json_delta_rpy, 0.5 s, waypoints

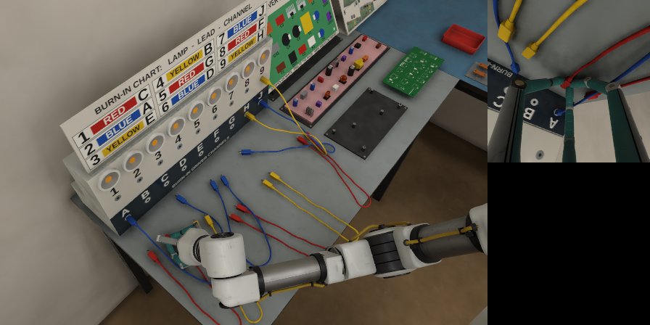R 657 29 13, 67 -3 -74, 5 100 0, 6, tips 0 -15 199, 4 6 196, -5 5 198. Base. Camera 266 264 957, 32 -48 -82, -82 -57 1

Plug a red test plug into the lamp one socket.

{"arm": {"position": {"x": 4.9, "y": 5.2, "z": 80.9}, "rotation": {"roll": 0.1, "pitch": 1.6, "yaw": -1.4}, "grip": 0.05, "thumb": {"thumb_x": 0.0, "thumb_y": 21.5, "thumb_z": -8.1}, "index": {"index_x": -6.9, "index_y": -17.1, "index_z": -6.0}, "middle": {"middle_x": 11.7, "middle_y": -16.1, "middle_z": -8.1}}}
